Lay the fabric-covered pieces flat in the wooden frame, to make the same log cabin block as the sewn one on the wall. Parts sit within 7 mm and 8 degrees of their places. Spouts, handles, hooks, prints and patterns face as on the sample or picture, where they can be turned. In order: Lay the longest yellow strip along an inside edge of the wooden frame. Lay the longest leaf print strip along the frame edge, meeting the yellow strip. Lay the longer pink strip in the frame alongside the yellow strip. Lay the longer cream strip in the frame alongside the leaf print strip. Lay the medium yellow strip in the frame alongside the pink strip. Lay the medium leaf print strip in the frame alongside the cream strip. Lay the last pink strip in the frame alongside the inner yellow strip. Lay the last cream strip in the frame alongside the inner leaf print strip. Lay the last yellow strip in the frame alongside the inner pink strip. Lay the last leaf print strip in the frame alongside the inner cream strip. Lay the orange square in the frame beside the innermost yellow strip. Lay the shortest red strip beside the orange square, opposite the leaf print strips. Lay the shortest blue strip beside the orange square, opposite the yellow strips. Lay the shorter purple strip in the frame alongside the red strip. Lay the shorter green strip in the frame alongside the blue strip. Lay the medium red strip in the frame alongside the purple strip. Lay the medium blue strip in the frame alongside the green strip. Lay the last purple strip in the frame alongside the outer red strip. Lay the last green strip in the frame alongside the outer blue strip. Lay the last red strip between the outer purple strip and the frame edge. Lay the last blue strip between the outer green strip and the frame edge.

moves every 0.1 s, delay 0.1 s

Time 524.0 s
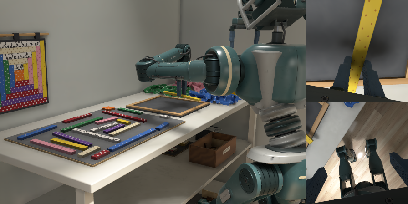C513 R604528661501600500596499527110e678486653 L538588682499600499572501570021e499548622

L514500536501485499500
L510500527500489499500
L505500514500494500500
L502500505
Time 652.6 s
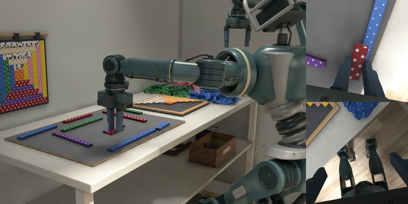C513 R599528673500600500589499546110e672488680 L472588535500600498585499448021e541535505

L519501554501501499500
L520500554
L520500553
L520500553
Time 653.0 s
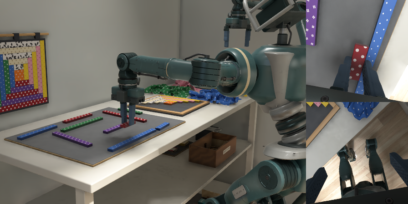C513 R599527673500600501589499546110e672488680 L480588554500600499585499447021e537535506

L519501553e474505513
L519500553
L519500552
L520500552
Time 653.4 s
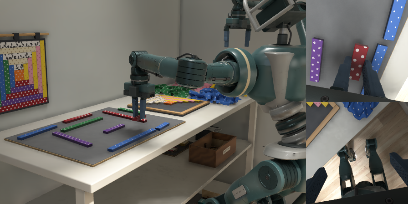C513 R599528673500600501589499546110e672488680 L489588576500600499585500447021e527536512

L520500553
L519500553
L519500552
L519500552500501500500
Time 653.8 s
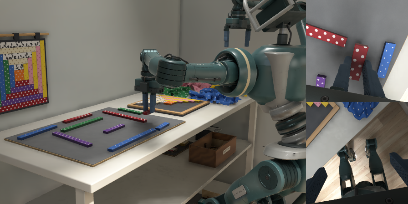C513 R599528673500600501589499546110e672488680 L498588598500600499585500447021e512538525

L519500553
L519500553
L519500553
L519500553e480514560
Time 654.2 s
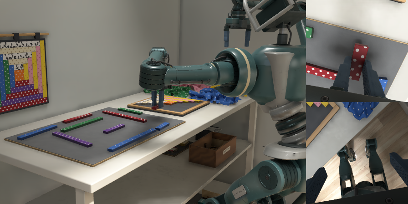C513 R599528673500600501589499546110e672488680 L506588620500600498585500447021e499544546

L519500553e485510559
L519500553
L519500553
L519500553
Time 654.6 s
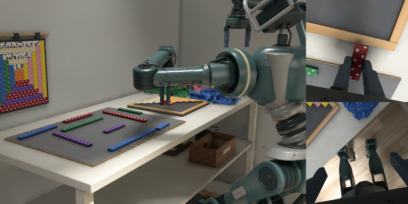C513 R599528673501600500589499546110e672489680 L515588642499600498585500447021e493549572

L520500553
L519500553
L519500552e512494550
L518500549e514489545
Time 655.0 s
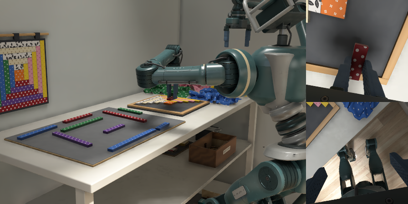C513 R599528673500600501589499546110e672488680 L525588666499600498585500447021e498550602

L515499540501501500500
L510500529
L505500515
L501500505
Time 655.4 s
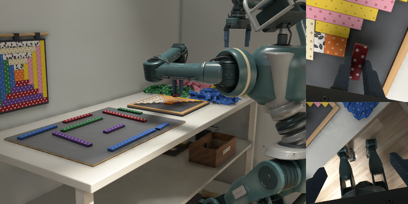C513 R599528673500600500589499546110e672488680 L531588681499600499584500446021e503548613

hold
hold
hold
L499504501
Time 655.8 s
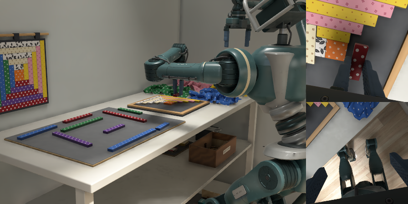C513 R599528673500600500589499546110e672488680 L531588681499600499584500446021e503548613

L498509502
L498516503
L497519503500499500500
L497517502
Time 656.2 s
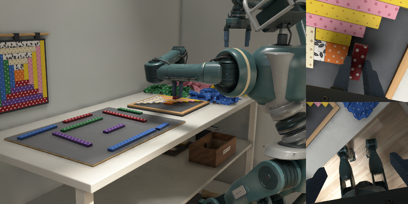C513 R599528673500600500589499546110e672488680 L531593682499600499584500446021e503549614

L498512501
L500508500
L500506500
L499504503
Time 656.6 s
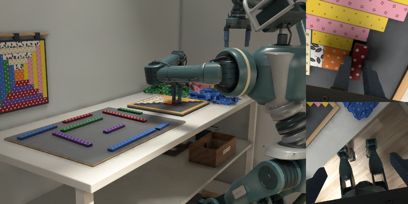C513 R599528673500600500589499546110e672488680 L530598683499600499585500447021e503552613

L499503505
L499501504
L499500503
hold
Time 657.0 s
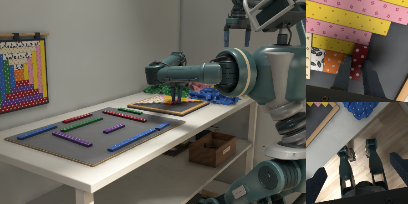C513 R599528673500600500589499546110e672488680 L530599684499600499585500447021e504552614

L500500501501500500510
L500500501501500500505
hold
hold
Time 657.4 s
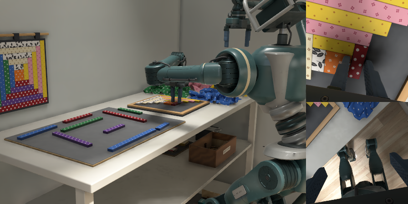C513 R599528673500600500589499546110e672488680 L530599684499600499585501447026e504552614

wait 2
L500491499500500500504
L500483497
L497477484
L494478468
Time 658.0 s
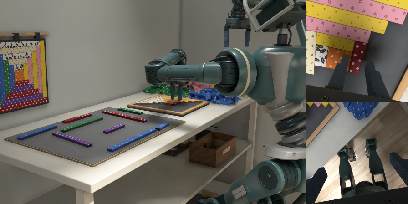C513 R599528673500600500589499546110e672488680 L530594683499600500584501447030e504551614

L491483454500499500500
L491492445499498500500
L490499441
L490501441499499500500
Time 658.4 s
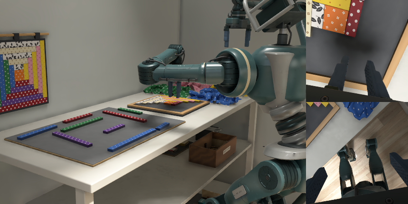C513 R599528673500600500589500546110e672488680 L525588661499600500586501448030e495549594

L489501441499499500500
L490501441499498499500
L490501441
L490500441500499500500
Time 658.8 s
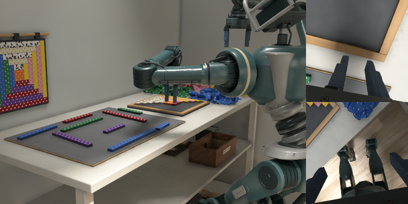C513 R599528673500600500589500546110e672488680 L520588640499600499587500450030e493548575

L490500441499499500500
L490500442
L490501442499498499500
L489501442
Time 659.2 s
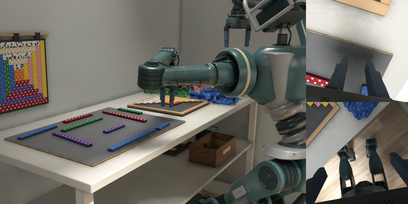C513 R599528673500600500589500546110e672488680 L515588616499600499587500451030e499544547

L489500443e545490439
L490500446500499500500e548495448
L493500456e542496462
L495500467499499500500
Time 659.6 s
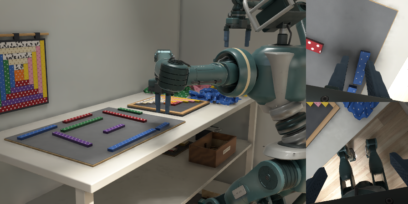C513 R599528673500600500589499546110e672488680 L510589593500600500588500453030e516540521

L496500482
hold
hold
hold
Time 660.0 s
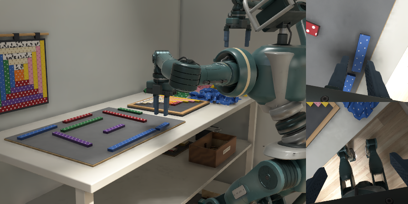C513 R599528673500600500589499546110e672488680 L508589587500600499588499453030e524539513

L501505500
L502511499500499500500
L503519497
L504523497500499501500
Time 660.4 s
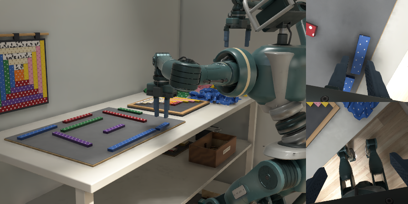C513 R599528673500600500589499546110e672488680 L509592586500600499589499454030e525538513

L503521498
L501515499
L500508500
hold
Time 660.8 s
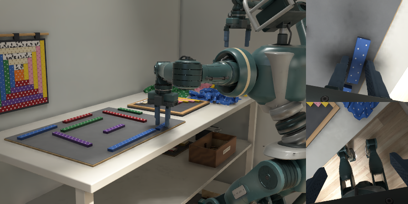C513 R599528673500600500589499546110e672488680 L510600585499600499589500454030e526537513

hold
L500500500500500500487
hold
hold
hold
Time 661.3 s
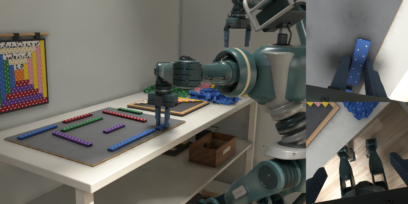C513 R599528673500600500589499546110e672488680 L510600586499600499589500454021e526537513

hold
L500500500500500500495
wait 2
L500492500
L500483501500499500500e500506499
L500476509501494500500e492506506
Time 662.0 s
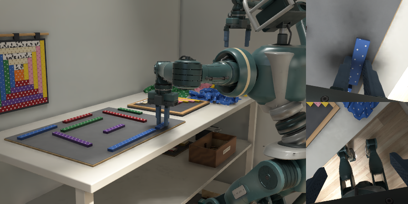C513 R599528673500600500589499546110e672488680 L510598586499600499589500454021e526537513

L500475519500489500500e479505514
L501482530500484500500
L501490538500481500500
L501496542500480500500
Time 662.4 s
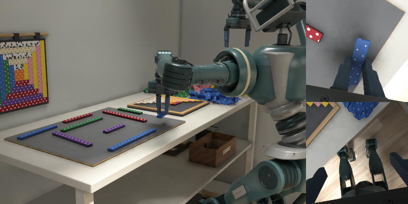C513 R599527673500600501589499546110e672488680 L510589597499600499597501474021e514539522

L501498543500480500500
L501500542501480500500
L500500542501479500500
L500500542501479500500
